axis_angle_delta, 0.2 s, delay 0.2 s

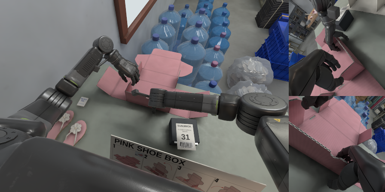R 423 69 22, -12 1 -99, 99 -2 -12, 64, tips 15 7 125, 20 85 126, 4 87 125, -12 87 122, -28 89 109. L 477 232 110, 11 -1 -99, 12 99 0, 25, tips 15 -26 124, 21 -66 126, 4 -65 125, -13 -64 122, -28 -65 109. Base. Head 17 56. Camera 57 21 668, 53 16 -83, 29 -96 0

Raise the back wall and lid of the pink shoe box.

right position: -0.2 -0.1 -1.1; rotation: -0.12 0.99 0.09 2.3; gripper: 7.1; thumb: -0.1 0.0 0.0; index: 0.3 1.1 -0.1; middle: 0.0 0.4 0.1; ring: 0.0 0.0 0.0; little: 0.0 0.0 0.0
left position: 7.3 0.2 1.6; rotation: -0.04 -0.99 0.09 16.1; gripper: 2.6; thumb: 0.1 0.0 0.0; index: 0.0 -0.1 -0.1; middle: 0.0 -0.2 0.0; ring: 0.0 -0.4 -0.1; little: 0.0 -0.5 0.0
base: 0.0 0.0 0.0
